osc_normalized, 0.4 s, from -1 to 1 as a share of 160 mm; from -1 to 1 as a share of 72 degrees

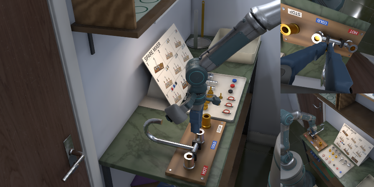R 336 332 115, -1 0 -100, -50 86 0, 4. Base. Camera -363 1015 924, 70 -45 -55, -58 -81 -8

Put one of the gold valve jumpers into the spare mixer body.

[-0.231, 0.450, 0.015, 0.005, 0.001, 0.000, 0.99, 0.000, 0.000, 0.000]
